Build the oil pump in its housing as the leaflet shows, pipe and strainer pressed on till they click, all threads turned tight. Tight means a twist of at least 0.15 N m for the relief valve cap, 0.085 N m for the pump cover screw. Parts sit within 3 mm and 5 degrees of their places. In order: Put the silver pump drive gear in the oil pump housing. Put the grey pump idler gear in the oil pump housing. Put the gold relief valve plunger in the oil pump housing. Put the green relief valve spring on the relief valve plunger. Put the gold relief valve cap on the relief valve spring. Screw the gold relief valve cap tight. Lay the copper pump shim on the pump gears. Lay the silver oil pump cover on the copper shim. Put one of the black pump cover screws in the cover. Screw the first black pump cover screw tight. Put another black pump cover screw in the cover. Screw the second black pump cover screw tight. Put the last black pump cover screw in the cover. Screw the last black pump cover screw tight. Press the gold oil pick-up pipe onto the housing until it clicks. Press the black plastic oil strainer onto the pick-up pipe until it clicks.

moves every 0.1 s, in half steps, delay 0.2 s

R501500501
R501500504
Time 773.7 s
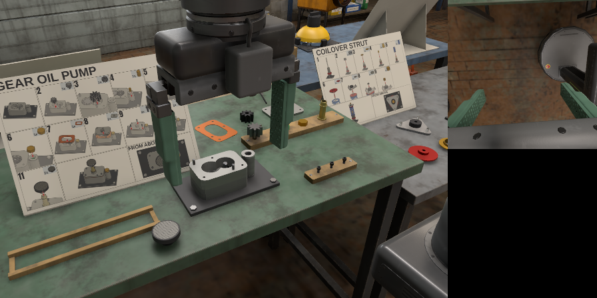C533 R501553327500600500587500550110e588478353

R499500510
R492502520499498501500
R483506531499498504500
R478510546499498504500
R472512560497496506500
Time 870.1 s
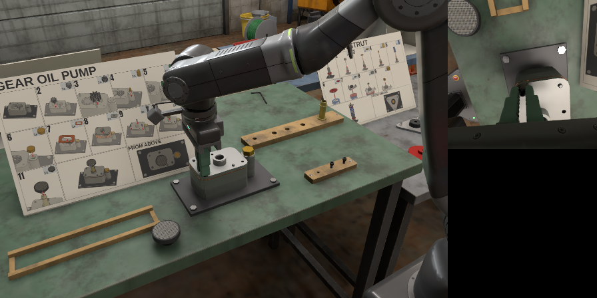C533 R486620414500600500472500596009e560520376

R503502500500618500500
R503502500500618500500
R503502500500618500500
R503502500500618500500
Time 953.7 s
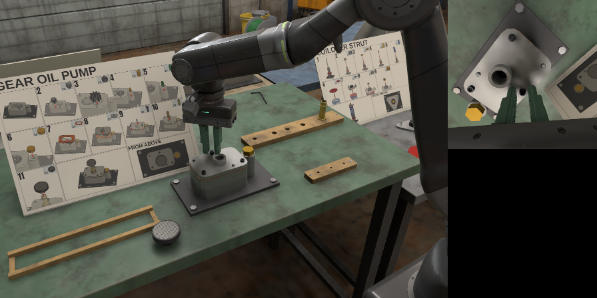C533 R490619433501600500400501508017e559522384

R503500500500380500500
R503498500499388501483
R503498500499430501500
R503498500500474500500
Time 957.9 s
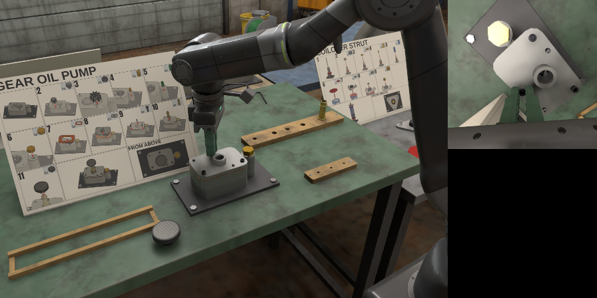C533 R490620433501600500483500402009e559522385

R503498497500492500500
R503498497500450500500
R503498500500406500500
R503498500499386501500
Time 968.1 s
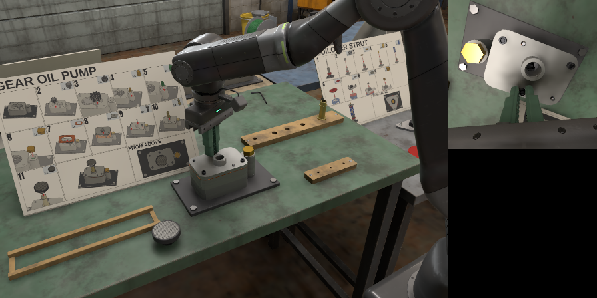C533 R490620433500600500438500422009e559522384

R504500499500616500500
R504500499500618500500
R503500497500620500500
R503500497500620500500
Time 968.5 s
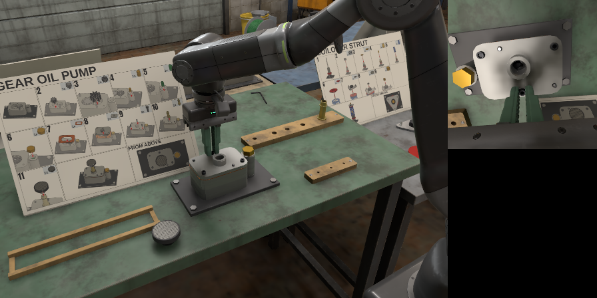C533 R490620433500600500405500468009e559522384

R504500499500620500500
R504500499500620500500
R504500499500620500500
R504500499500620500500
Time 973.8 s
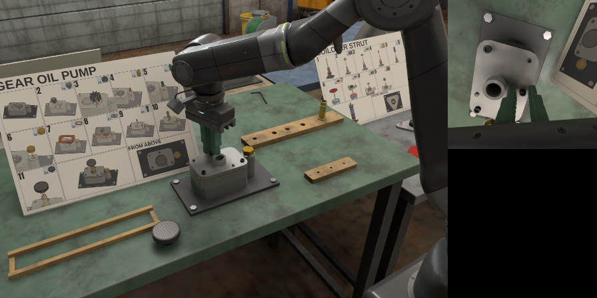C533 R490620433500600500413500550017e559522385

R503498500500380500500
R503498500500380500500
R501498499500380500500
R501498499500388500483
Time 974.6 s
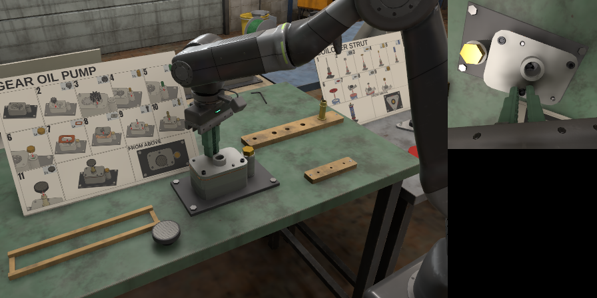C533 R490620433501600500439501421009e559522384

R504498499500550500500
R504500499500596500500
R504500499500618500500
R504500499500620500500
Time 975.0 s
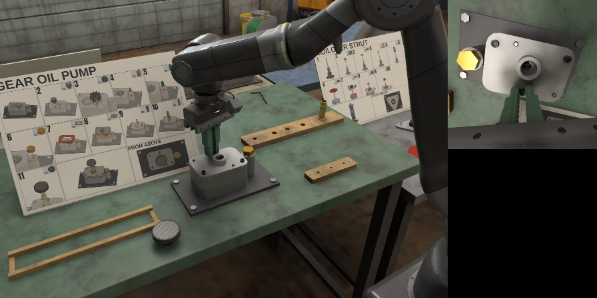C533 R490620433500600500415500447009e559522384

R504500499500620500500
R504500499500620500500
R504500499500620500500
R504500499500620500500
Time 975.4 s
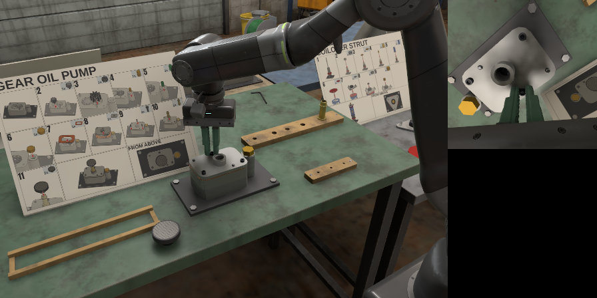C533 R490620433500600500406500533009e559522385

R504500499500620500500
R504500499500620500500
R504500499500620500500
R504500499500620500500
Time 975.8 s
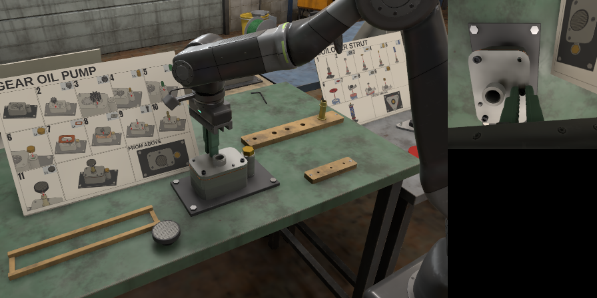C533 R490620433500600500467500594009e559522384

R504498499500618500500
R504498499500618500500
R504498499500620500500
R504500499500620500500
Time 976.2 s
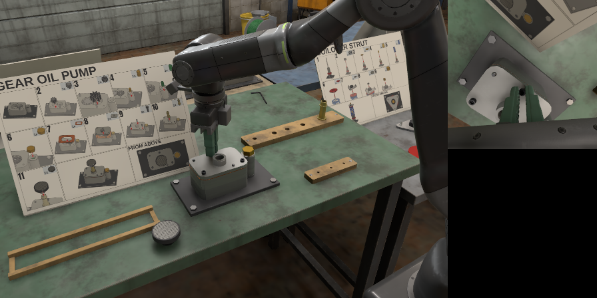C533 R490620433500600500552500586009e559522384

R501500499500620500500
R503500500500620500500
R501500501500620500500
R503500500500622500500
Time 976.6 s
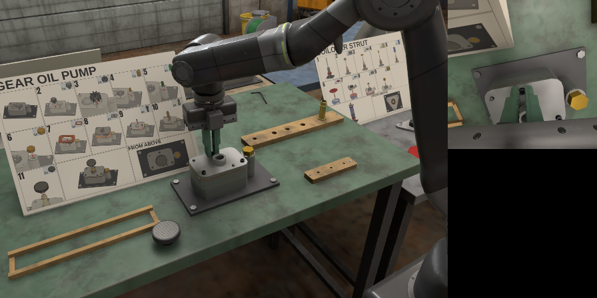C533 R490620433501600500599499514008e559522384

R503500500501622501500
R503500500501622501500
R503500500500620500500
R504500499500620500500
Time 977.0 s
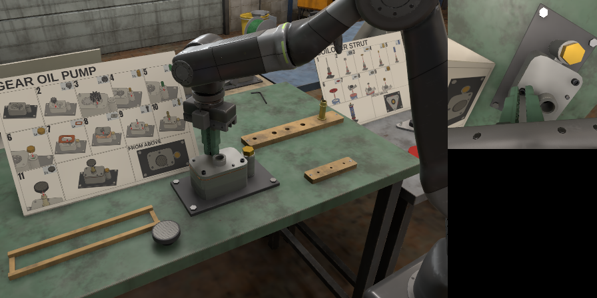C533 R490620433500600500580500440009e559522384

R504500499500620500500
R504500499500612500500
R501500499500572500500
R501500499
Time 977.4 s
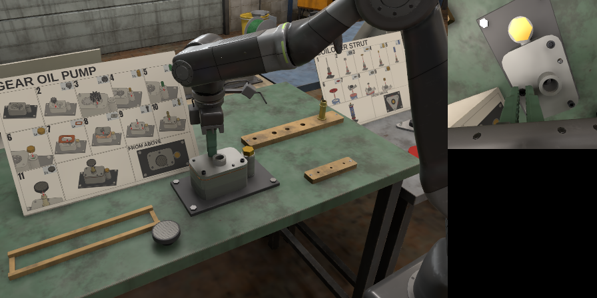C533 R490620433500600500504500400009e559522385

hold
hold
R501500499500500500510
R501500499500500500508
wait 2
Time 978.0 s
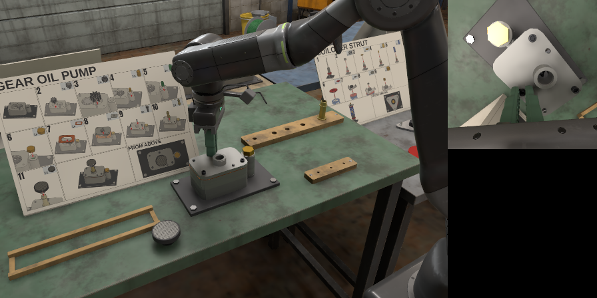C533 R490620433501600500482500402008e559522385

hold
hold
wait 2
R521474512503486503500
R543450525506470503523
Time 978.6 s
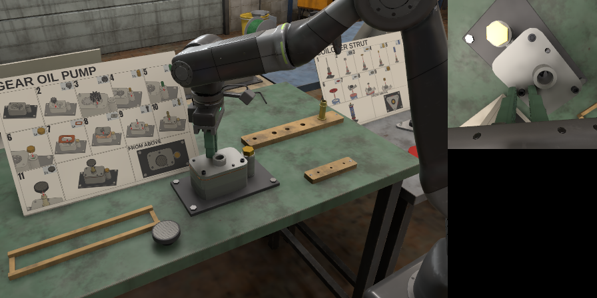C533 R490620433501600500482500402016e559522385

R568450542509454503500
R584470554511442503500
R593482560513436501500
R596486560514432500500
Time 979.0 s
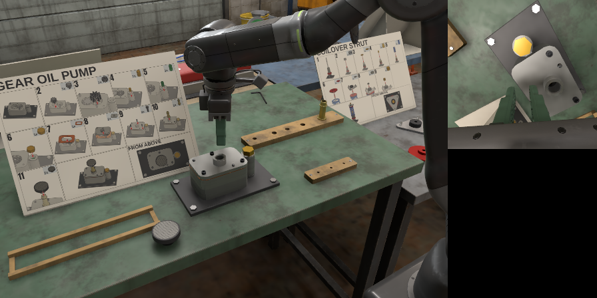C533 R500612440498600504508505400039e570517383

R596488560516432498500
R594488558517434497500
R594490558517434494500
R594490561517432491500
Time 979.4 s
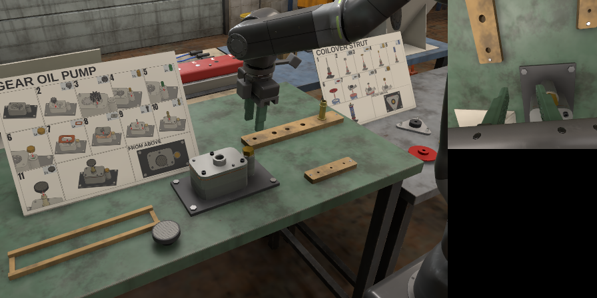C533 R521610453493599513555514417039e582513382

R594490561518434490500
R593490560520434491500
R594490558521434490500
R593490560521434487500
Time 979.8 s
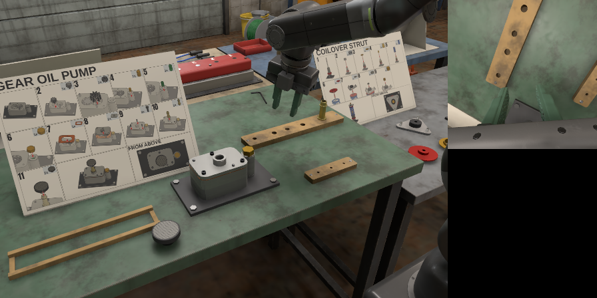C533 R540608466490597522588519456039e591511382

R591492561520436486500
R590496562521438484500
R587510565522440483500
R576524565521444484500
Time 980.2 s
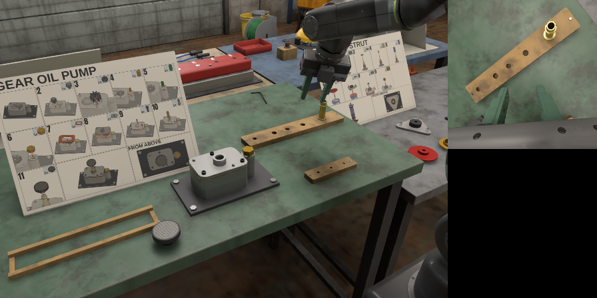C533 R560606479486594530599514505039e596511383

R549542559514460489500
R522550544508478491500
R506534523504490496500
hold
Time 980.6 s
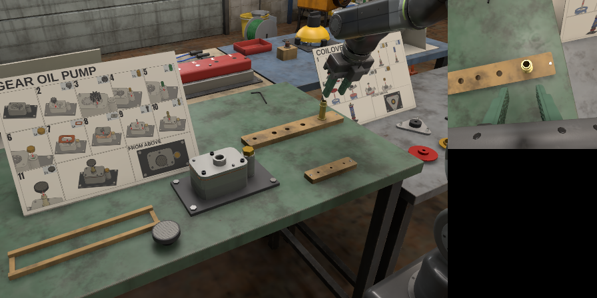C533 R574613492483592536592502539039e596513393

hold
R500500497
R500504500
R497518506
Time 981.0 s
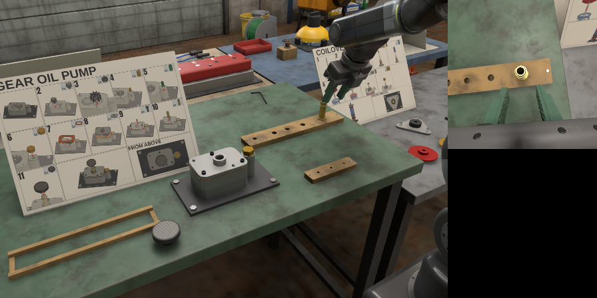C533 R574616494483591536591500542039e596514394

R493534513
R490542516
R492544517
R492542517
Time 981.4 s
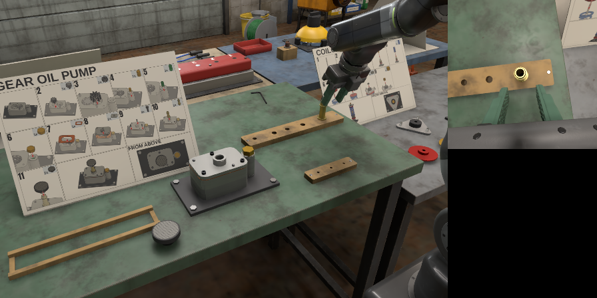C533 R573621496483592536591500542039e594516399

R492542517
R493536513
R494526509
R497512503
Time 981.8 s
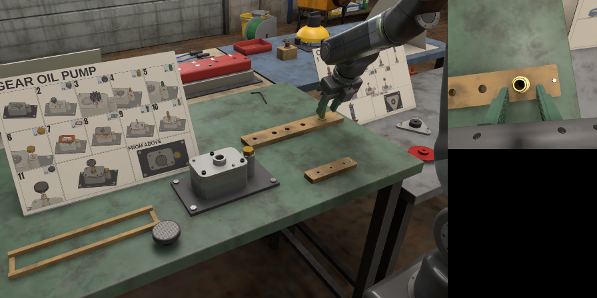C533 R572630500483592536591500542039e591519407

hold
hold
R500498497500500500469
hold
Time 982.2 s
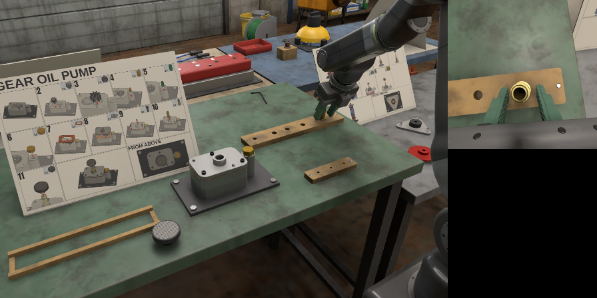C533 R571633501483592536591500542039e590520409

hold
hold
hold
hold
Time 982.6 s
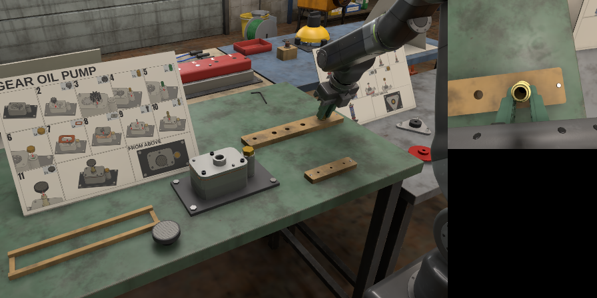C533 R571633501483592536591501542017e590520409

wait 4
R499498499
hold
hold
hold
R500474497
R496450493
R478438473501494499500
R456442454501490499500
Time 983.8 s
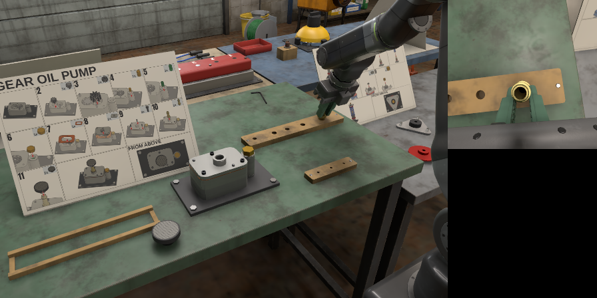C533 R570628500483592536591501542017e591518406

R440452436499486499500
R430466426497484500500
R425474422497482500500
R425478422499482499500
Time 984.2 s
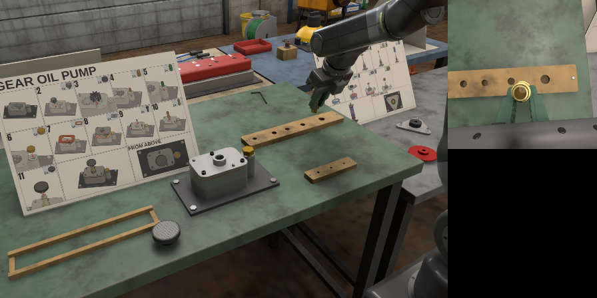C533 R560619490481592535587500549017e591515396

R425480422500482500500
R424480420499482501500
R425480419499482501500
R427480420499482501500
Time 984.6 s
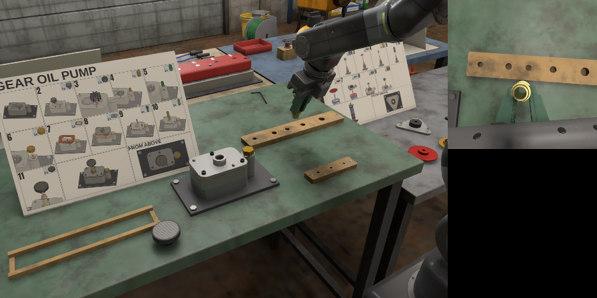C533 R542614472477592531579499561017e591511383

R425480422499482501500
R423480422499480501500
R424480420499480501500
R425480422499482501500
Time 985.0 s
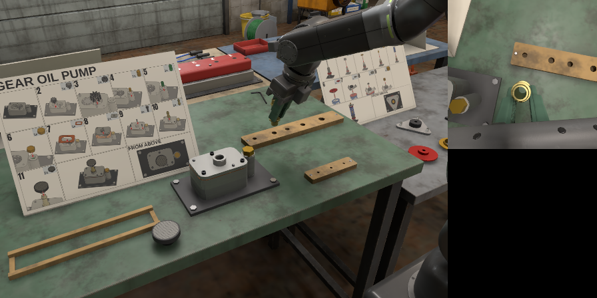C533 R526610455473592527570500571017e592510376

R425480422500482503500
R423482422500482503500
R424486420500482503500
R427494423499482501500
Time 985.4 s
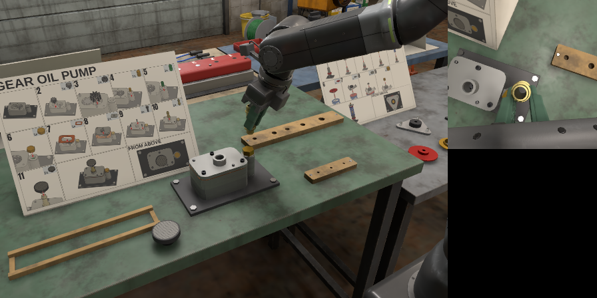C533 R509606438469592524560500580017e591510371

R440510439499486501500
R456524457501490501500
R477520478501494501500
R494508492
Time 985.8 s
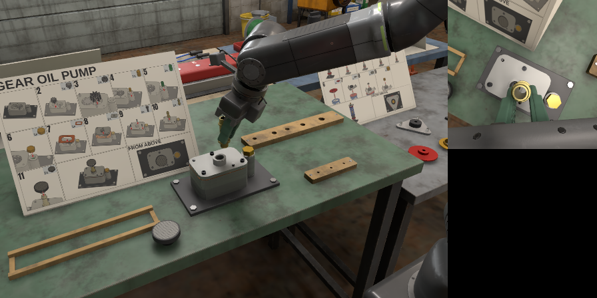C533 R496608425466592521552500586017e586511370

R501500499
hold
hold
hold
R501498501
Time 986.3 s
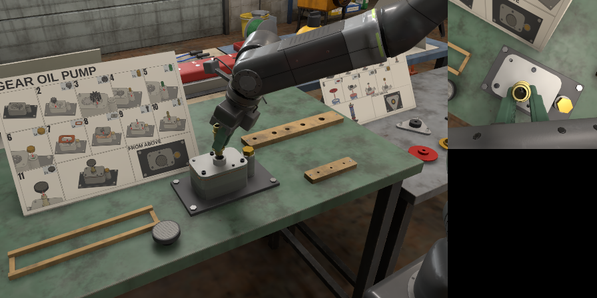C533 R495609424466592520551500586017e585511370

R503500503
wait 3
R503504500
R503512500500500503500
R501516501
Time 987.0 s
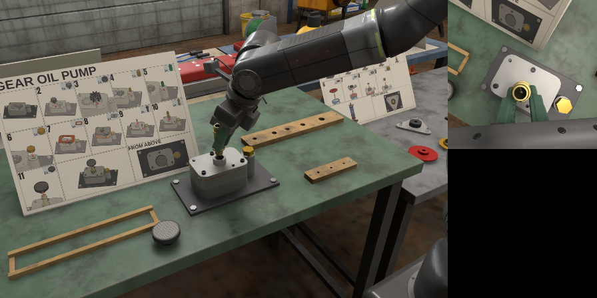C533 R495609424466592520551500586017e585511370

R501516501
R503516500
R503514500
R503508500
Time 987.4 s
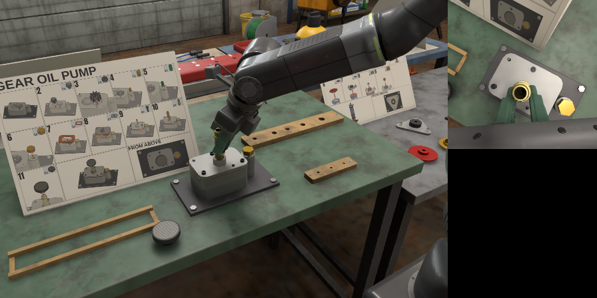C533 R495613424465591520551500586017e583511371

hold
hold
R500504500
R499508501
R499514501
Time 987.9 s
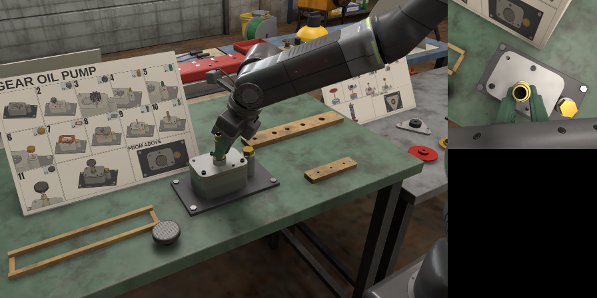C533 R495614424464591520551500586017e583511371

R499518501
R499524501
R497528503
hold
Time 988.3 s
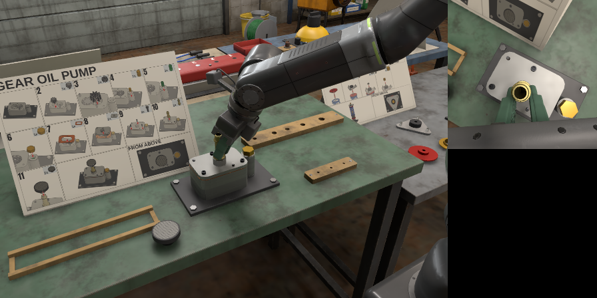C533 R495615424464591521551500586017e582511371

hold
R499516501
R501508501
R501502501
R503496500
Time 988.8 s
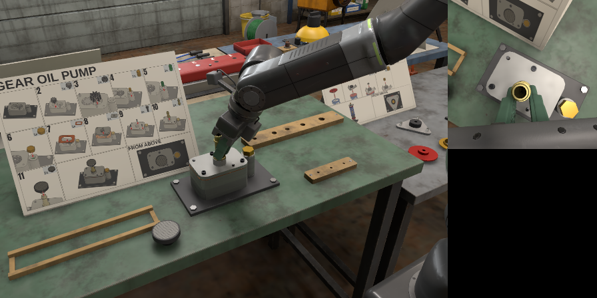C533 R495615424463591521551500586017e583511371

hold
hold
R501500501
R501504501500500500519
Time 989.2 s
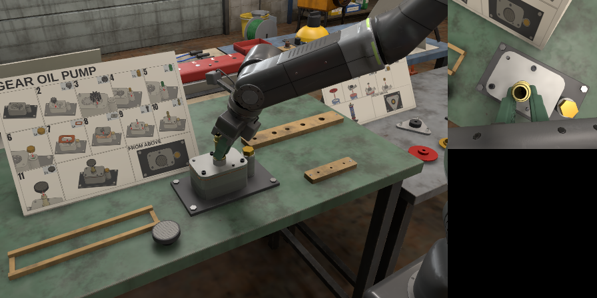C533 R495615424464591521551500586017e583511371

R501506501
hold
hold
hold
R500502500
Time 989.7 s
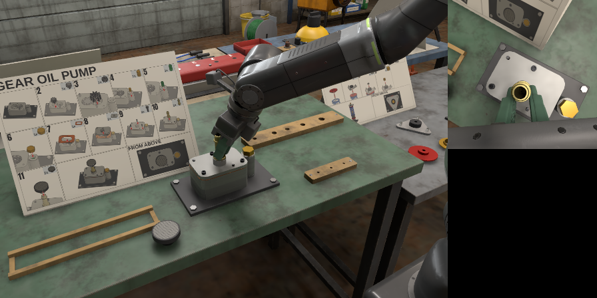C533 R495615424464591521551500586027e582511372

hold
hold
hold
R501464499
R500430497
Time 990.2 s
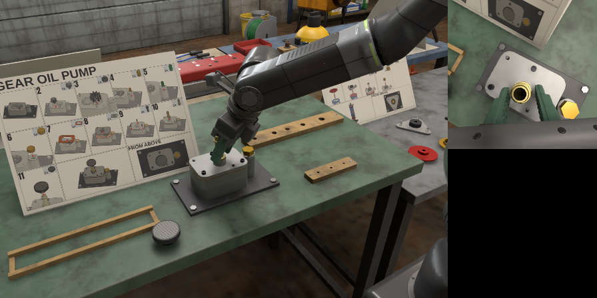C533 R495616424464591521551500586036e582512372

R498406493
R494400483500498500540
R484412462500494500540
R472440442501492499540
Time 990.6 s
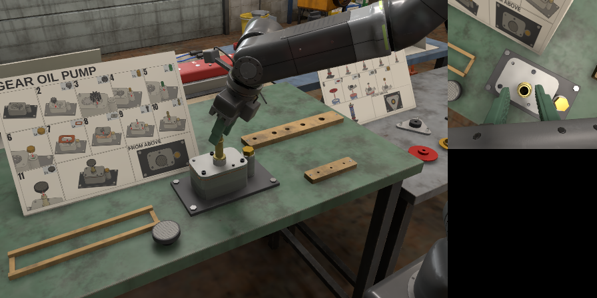C533 R495600423464591521551500586036e588510369

R464492428500490497534
R462538424499488499500
R462564424499488501500
R465570427499490501500
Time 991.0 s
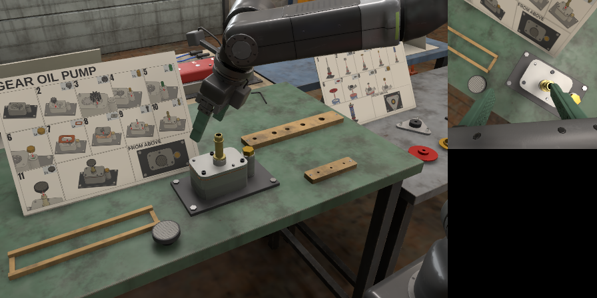C533 R488593410464592519545499589080e591509366

R467574428500490500500
R465574430500490500500
R464576434499490501500
R462576441499490501500
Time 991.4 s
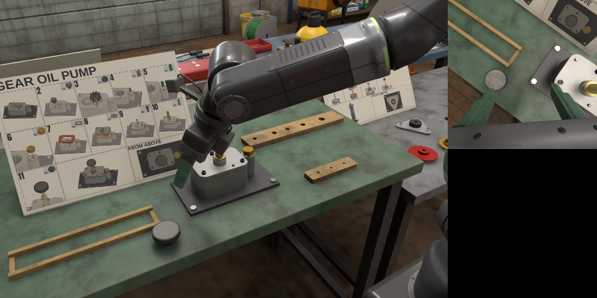C533 R479610392463592516537499593080e579512364

R468572458
R474562475499496501500
R486536489
hold
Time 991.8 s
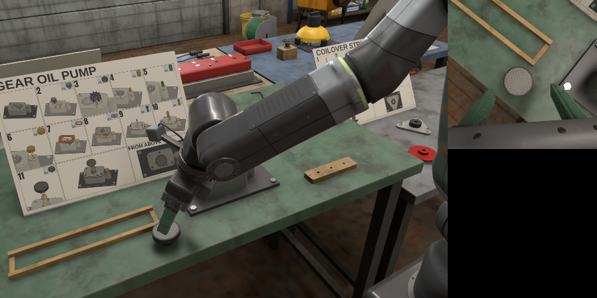C533 R472625383462592513532500595080e566516361

hold
hold
R496512504
R490524504
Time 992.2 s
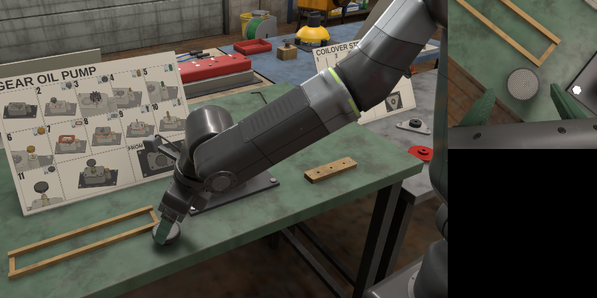C533 R471627382462591513532500595080e565517361

R489530506
R490526507
R492522506
R494514503
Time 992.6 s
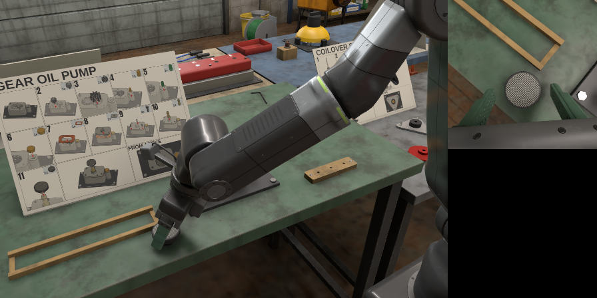C533 R469632383462591513532500595080e561519362

R499506501
R500500500
hold
R501500499500500500465
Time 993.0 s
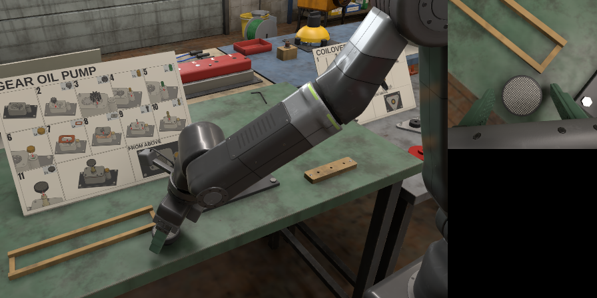C533 R468635384462591513532500595080e558520362

hold
R503498500
hold
hold
hold
